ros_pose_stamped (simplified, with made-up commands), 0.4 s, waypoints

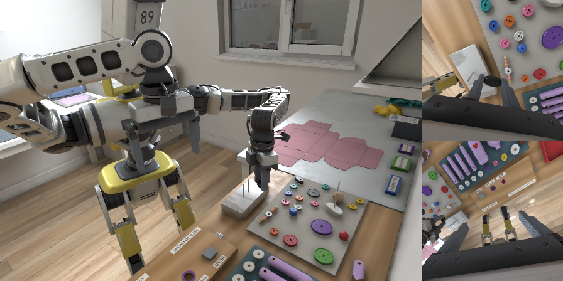R 402 -36 1106, 0 0 -100, 0 -100 0, 110. L 352 263 882, 1 0 -100, 96 -29 1, 36. Base. Camera 847 -198 1369, -77 45 -45, 53 85 -6
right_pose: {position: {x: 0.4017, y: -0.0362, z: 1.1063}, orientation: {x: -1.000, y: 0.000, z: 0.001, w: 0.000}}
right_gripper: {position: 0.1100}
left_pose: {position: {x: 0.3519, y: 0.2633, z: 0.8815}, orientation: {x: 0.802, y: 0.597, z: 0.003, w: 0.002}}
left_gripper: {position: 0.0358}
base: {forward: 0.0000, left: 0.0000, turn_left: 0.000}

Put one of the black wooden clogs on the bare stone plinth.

right_pose: {position: {x: 0.4015, y: -0.0360, z: 1.1066}, orientation: {x: -1.000, y: 0.000, z: 0.000, w: 0.000}}
left_pose: {position: {x: 0.3004, y: 0.2581, z: 0.8922}, orientation: {x: 0.624, y: 0.781, z: 0.001, w: 0.002}}
left_gripper: {position: 0.0004}
base: {forward: -0.0003, left: 0.0000, turn_left: 0.000}
